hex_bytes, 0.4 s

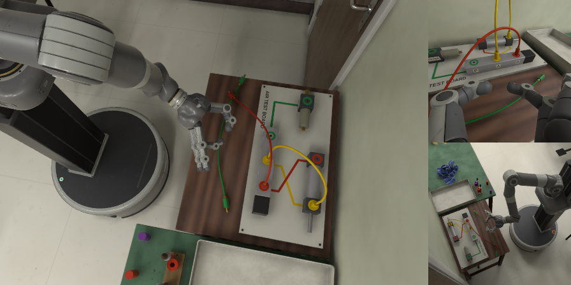R 9 905 352, 75 47 -46, -51 -1 -86, 28, tips 0 -27 158, 30 125 157, 0 24 160, -30 123 159. Camera 1008, -3 94 34, 100 3 0

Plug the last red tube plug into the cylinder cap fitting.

7596AC6DE63351B900D1D800800800800800800800800800800800800
